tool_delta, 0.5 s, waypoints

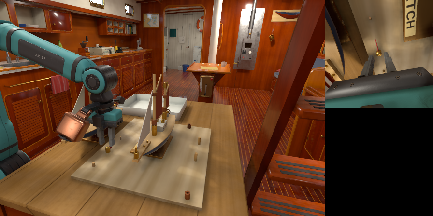R -191 348 591, 0 100 0, 96 0 -28, 29. Base. Camera 1224, 1 35 94, 100 -2 0

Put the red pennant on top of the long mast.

R501500528 B500500500
